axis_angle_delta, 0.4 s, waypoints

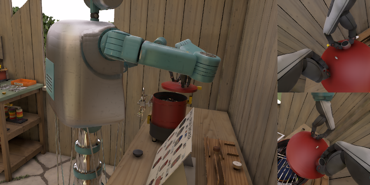R 483 -120 1136, 1 0 -100, 88 47 1, 22, tips 16 29 124, 21 67 125, 4 64 125. L 520 -7 1136, 1 -2 -100, -84 54 -2, 9, tips 16 -33 124, 21 -57 125, 3 -59 125. Base. Camera -324 -962 1401, 51 82 -27, 86 -52 6

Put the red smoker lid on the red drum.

right position: -5.2 0.7 -1.9; rotation: -0.07 -0.11 -0.99 5.1; gripper: 0.7; thumb: 0.2 1.7 -0.5; index: -0.1 -1.3 -0.4; middle: 0.0 -0.5 -0.2
left position: -4.3 0.3 -1.9; rotation: 0.01 -0.10 -0.99 5.0; gripper: 0.0; thumb: 0.1 -1.7 -0.6; index: 0.0 0.9 -0.4; middle: 0.1 1.0 -0.5
base: 0.0 0.0 0.0
